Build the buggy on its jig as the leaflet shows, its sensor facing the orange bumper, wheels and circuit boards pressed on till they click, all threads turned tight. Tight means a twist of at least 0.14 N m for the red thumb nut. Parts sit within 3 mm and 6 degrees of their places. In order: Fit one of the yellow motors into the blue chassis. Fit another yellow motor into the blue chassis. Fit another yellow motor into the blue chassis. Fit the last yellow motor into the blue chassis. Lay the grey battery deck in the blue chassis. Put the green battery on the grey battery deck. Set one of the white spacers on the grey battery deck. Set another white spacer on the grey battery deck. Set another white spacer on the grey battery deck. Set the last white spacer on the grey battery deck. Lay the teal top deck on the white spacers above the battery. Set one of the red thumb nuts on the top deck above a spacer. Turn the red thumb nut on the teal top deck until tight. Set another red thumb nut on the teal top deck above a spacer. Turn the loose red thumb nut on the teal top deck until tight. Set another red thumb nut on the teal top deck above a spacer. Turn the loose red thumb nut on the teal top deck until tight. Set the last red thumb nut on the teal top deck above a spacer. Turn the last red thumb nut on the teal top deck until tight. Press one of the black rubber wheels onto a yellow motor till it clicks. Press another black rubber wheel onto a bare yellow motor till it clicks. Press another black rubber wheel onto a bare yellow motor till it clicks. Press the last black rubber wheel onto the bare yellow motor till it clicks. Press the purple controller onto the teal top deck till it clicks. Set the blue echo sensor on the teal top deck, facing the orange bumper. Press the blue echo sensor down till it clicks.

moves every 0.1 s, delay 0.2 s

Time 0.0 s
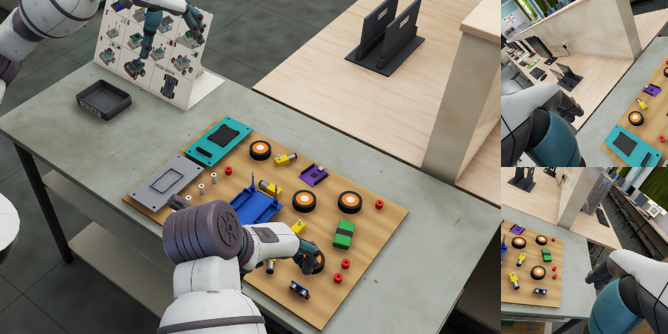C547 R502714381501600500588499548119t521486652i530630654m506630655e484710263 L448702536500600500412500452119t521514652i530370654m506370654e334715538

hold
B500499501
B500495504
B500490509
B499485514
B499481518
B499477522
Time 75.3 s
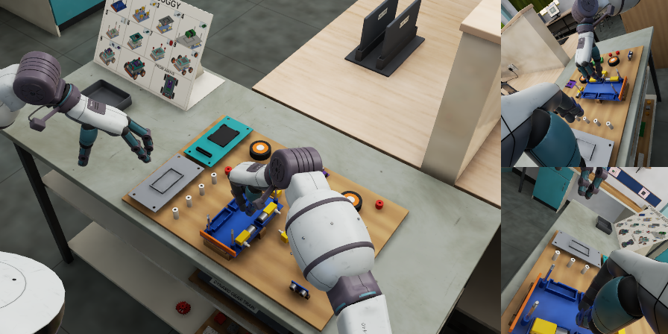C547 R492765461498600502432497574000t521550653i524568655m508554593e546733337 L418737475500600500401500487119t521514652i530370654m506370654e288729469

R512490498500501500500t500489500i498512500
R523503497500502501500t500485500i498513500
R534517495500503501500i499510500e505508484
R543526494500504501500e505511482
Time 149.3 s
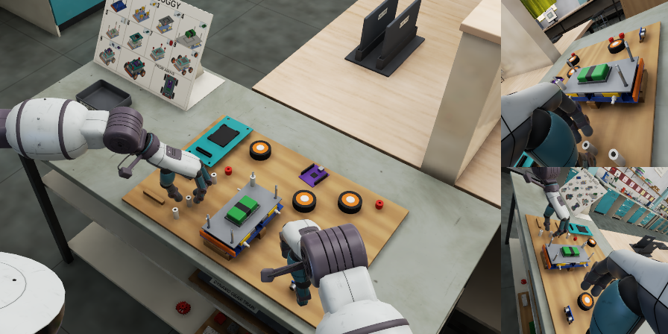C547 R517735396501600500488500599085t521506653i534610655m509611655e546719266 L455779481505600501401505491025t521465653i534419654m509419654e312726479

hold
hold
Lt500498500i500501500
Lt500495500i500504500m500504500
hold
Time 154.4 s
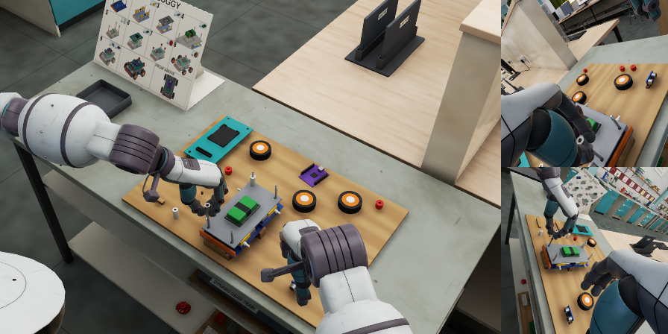C547 R517735396501600500488500599085t521506653i534610655m509611655e546719266 L470756453505600502407505464003t521454653i534431655m509430654e333710482

L500504500
L500504500
hold
hold
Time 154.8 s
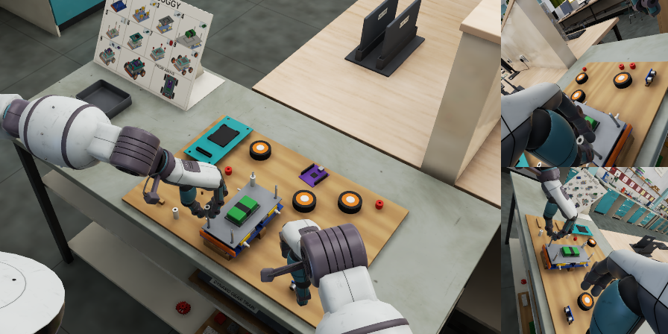C547 R517735396501600500488500599085t521506653i534610655m509611654e546719266 L470758453505600502407505464003t521454653i534431655m509430654e333711482

hold
L500504500
L500508500
L500515500501500500500
L500519500e501507501
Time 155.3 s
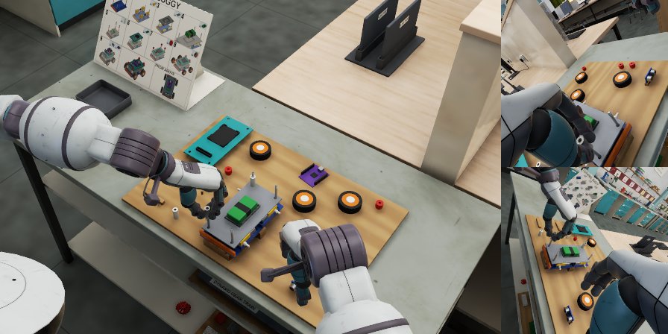C547 R517735396501600500488500599085t521506653i534610655m509611655e546719266 L470760453505600502407505464003t521454653i534431655m509430654e333712482

L501519500e501505501
L500516500
L500511500
L500506500
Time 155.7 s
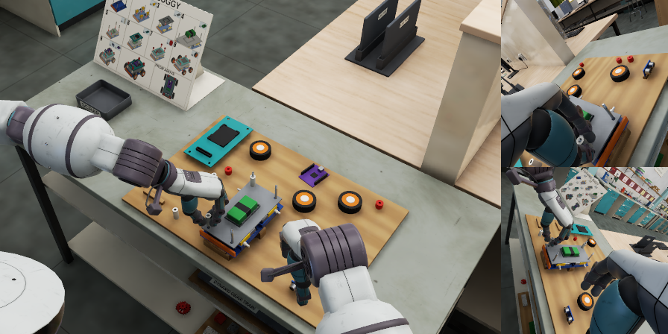C547 R517735396501600500488500599085t521506653i534610655m509611655e546719266 L470767453505600503407505464003t521454653i534431655m509430654e334714483

hold
L500501499
hold
hold
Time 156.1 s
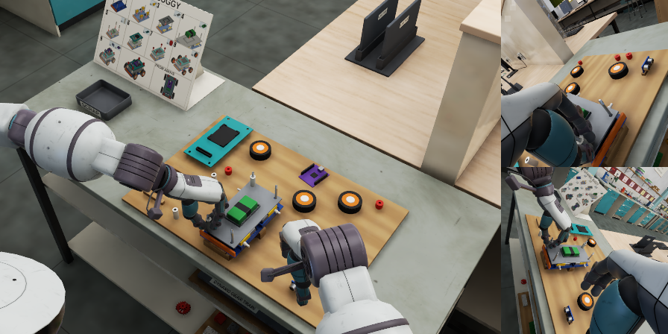C547 R517735396501600500488500599085t521506653i534610655m509611654e546719266 L470769453505600503407505464003t521454653i534431655m509430654e334716483

Lt500496498i499503499m500501499
Lt500499500i500501500m500501500
Lt500501500i500499500m500499500
hold
Lt500501500i500499500m500499500
Li500499500m500499500
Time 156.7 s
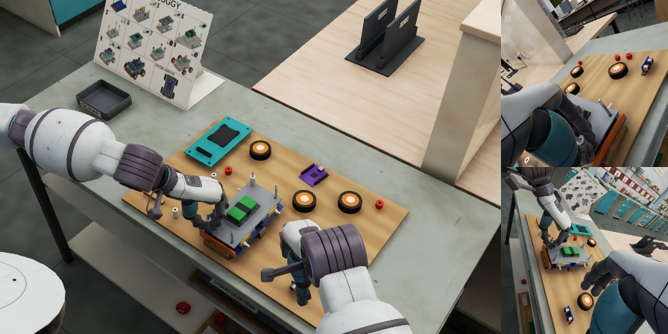C547 R517735396501600500488500599085t521506653i534610655m509611655e546719266 L470769453505600503407505464004t521455653i534431655m509429654e334716483

Lt500503500i500496500m500496500
Lt500506500i500491500m500492500
hold
Li500495500m500497500
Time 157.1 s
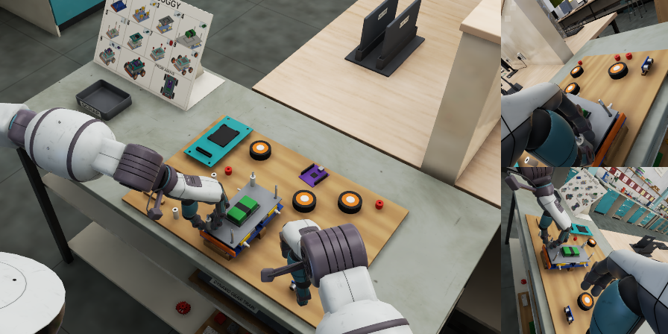C547 R517735396501600500488500599085t521506653i534610655m509611655e546719266 L470769453505600503407505464009t521457653i534428655m509426654e334716483

Li500499500m500501500
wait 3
L500496500
L500492500t501502500i500499500m500499501
L500484500t501503500i500498500m500497501
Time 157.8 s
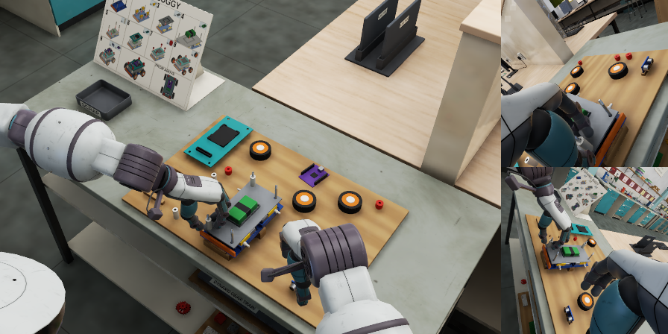C547 R517735396501600500488500599085t521506653i534610655m509611655e546719266 L470769453505600503407505464019t521461653i534422655m509422654e334716483

L499479501500500501500m500497500
L495476504500501501500t500502500
L490477509500503500500e486490496
L480483517500505500500e472496495
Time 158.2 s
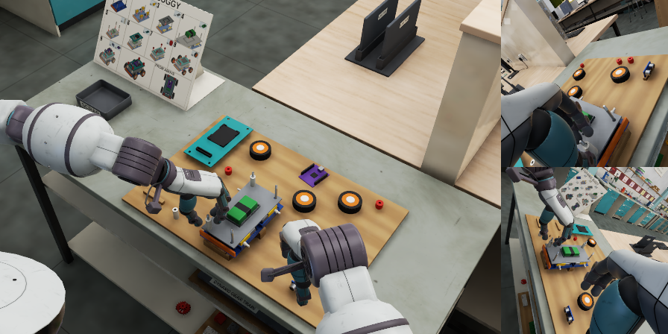C547 R517735396501600500488500599085t521506653i534610655m509611655e546719266 L470763453504600503407505464023t522464653i534420655m509420655e334713483

L471491525499508500500e460504494
L464500531499510500500
L463505532499510500500
L469512526499508500500
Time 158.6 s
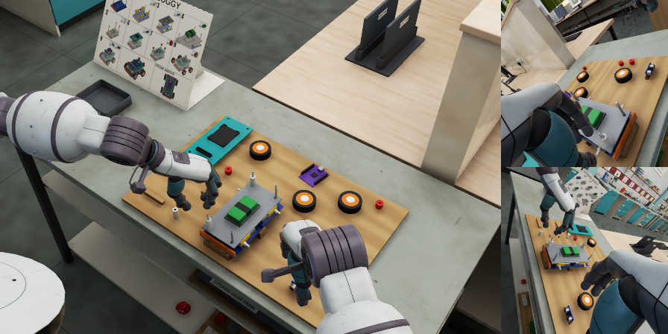C547 R517735396501600500488500599085t521506653i534610655m509611655e546719266 L462756459504600503405505471025t521465653i534420655m509419654e323712481

L478519519499506500500
L488527511e486512496
L495531505e493508498
L499529501500501500500
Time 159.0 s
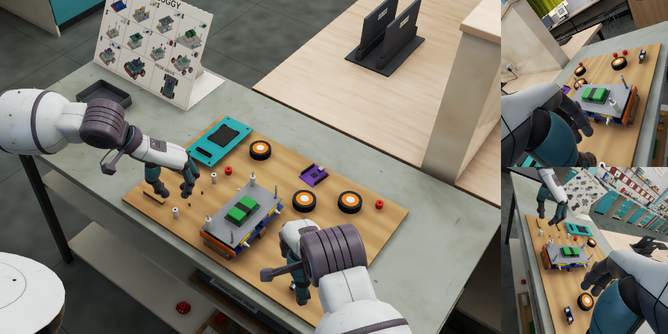C547 R517735396501600500488500599085t521506653i534610655m509611655e546719266 L449762471505600501402505483025t521465653i534420655m509419654e306721477

L500524500
L499518500
L500510500
hold
